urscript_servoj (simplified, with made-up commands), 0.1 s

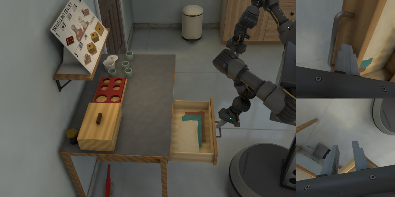R joints 133 36 -115 136 -69 20 117, 404 -248 932, 9 -3 -100, -93 36 -9, 26. L joints 107 -23 -145 139 -65 -36 173, 385 144 719, 48 15 -87, 83 25 50, 0. Torso joints 585. Base. Camera 238 1384 2083, 32 -66 -68, -92 -38 -6
right: servoj([2.3235, 0.6336, -2.0136, 2.3749, -1.2063, 0.3511, 2.0463])
right: rq_move(194)
left: servoj([1.8742, -0.4024, -2.5251, 2.4204, -1.1306, -0.6201, 3.0108])
left: rq_move(255)
set_torso([0.585])
set_base([0.000, 0.000, 0.0000])

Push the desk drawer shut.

right: servoj([2.3226, 0.6323, -2.0137, 2.3741, -1.2062, 0.3506, 2.0466])
left: servoj([1.8585, -0.3370, -2.5038, 2.4010, -1.1576, -0.6205, 2.9497])
left: rq_move(247)
set_base([0.000, 0.000, 0.0005])
